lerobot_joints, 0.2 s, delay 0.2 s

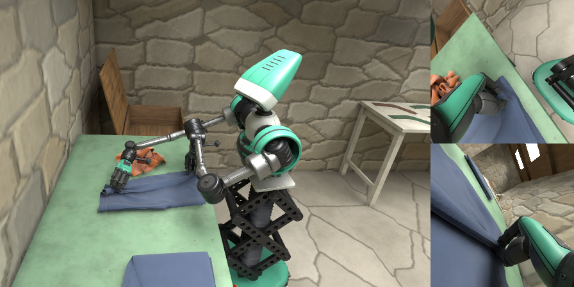R joints 67 8 -48 26 121 -63 -120, 667 -1 835, 38 52 -76, -16 85 50, 1, tips 15 32 123, 21 47 125, 5 48 126, -12 47 122, -28 49 110. L joints 66 10 -81 107 60 -84 0, 302 -117 839, 2 33 -94, 2 94 33, 0, tips 14 -44 124, 18 -59 126, 4 -58 125, -13 -51 121, -27 -54 110. Torso joints 239. Base. Camera 554 1232 1750, -21 -86 -47, -98 18 11
{"right_j1.pos": 67.4, "right_j2.pos": 7.8, "right_j3.pos": -47.9, "right_j4.pos": 26.3, "right_j5.pos": 120.6, "right_j6.pos": -63.2, "right_j7.pos": -120.1, "right_grip.pos": 1, "right_thumb_x.pos": 15.1, "right_thumb_y.pos": 32.0, "right_thumb_z.pos": 123.5, "right_index_x.pos": 21.0, "right_index_y.pos": 47.3, "right_index_z.pos": 124.6, "right_middle_x.pos": 5.0, "right_middle_y.pos": 48.3, "right_middle_z.pos": 126.2, "right_ring_x.pos": -12.1, "right_ring_y.pos": 47.1, "right_ring_z.pos": 121.8, "right_little_x.pos": -27.6, "right_little_y.pos": 48.9, "right_little_z.pos": 109.6, "left_j1.pos": 65.7, "left_j2.pos": 9.5, "left_j3.pos": -80.6, "left_j4.pos": 106.9, "left_j5.pos": 59.8, "left_j6.pos": -84.2, "left_j7.pos": -0.1, "left_grip.pos": 0, "left_thumb_x.pos": 13.6, "left_thumb_y.pos": -43.7, "left_thumb_z.pos": 124.1, "left_index_x.pos": 17.5, "left_index_y.pos": -58.6, "left_index_z.pos": 125.8, "left_middle_x.pos": 4.1, "left_middle_y.pos": -58.0, "left_middle_z.pos": 124.9, "left_ring_x.pos": -12.7, "left_ring_y.pos": -51.0, "left_ring_z.pos": 120.9, "left_little_x.pos": -27.2, "left_little_y.pos": -53.8, "left_little_z.pos": 109.6, "t1.pos": 239.0, "forward.pos": 0.0, "left.pos": 0.0, "turn_left.pos": 0.0}

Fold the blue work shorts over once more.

{"right_j1.pos": 67.1, "right_j2.pos": 9.1, "right_j3.pos": -47.5, "right_j4.pos": 27.5, "right_j5.pos": 120.5, "right_j6.pos": -63.8, "right_j7.pos": -119.7, "right_grip.pos": 0, "right_thumb_x.pos": 20.0, "right_thumb_y.pos": 68.5, "right_thumb_z.pos": 105.5, "right_index_x.pos": 17.7, "right_index_y.pos": 26.8, "right_index_z.pos": 113.7, "right_middle_x.pos": 5.0, "right_middle_y.pos": 35.9, "right_middle_z.pos": 118.6, "right_ring_x.pos": -12.1, "right_ring_y.pos": 47.5, "right_ring_z.pos": 121.7, "right_little_x.pos": -27.5, "right_little_y.pos": 48.8, "right_little_z.pos": 109.6, "left_j1.pos": 65.7, "left_j2.pos": 7.8, "left_j3.pos": -80.9, "left_j4.pos": 105.9, "left_j5.pos": 59.4, "left_j6.pos": -84.3, "left_j7.pos": 0.6, "left_grip.pos": 0, "left_thumb_x.pos": 20.1, "left_thumb_y.pos": -80.3, "left_thumb_z.pos": 102.8, "left_index_x.pos": 19.9, "left_index_y.pos": -35.5, "left_index_z.pos": 115.9, "left_middle_x.pos": 4.6, "left_middle_y.pos": -48.5, "left_middle_z.pos": 120.1, "left_ring_x.pos": -12.7, "left_ring_y.pos": -51.5, "left_ring_z.pos": 121.2, "left_little_x.pos": -27.1, "left_little_y.pos": -53.9, "left_little_z.pos": 109.6, "t1.pos": 239.0, "forward.pos": 0.0, "left.pos": 0.1, "turn_left.pos": 0.0}
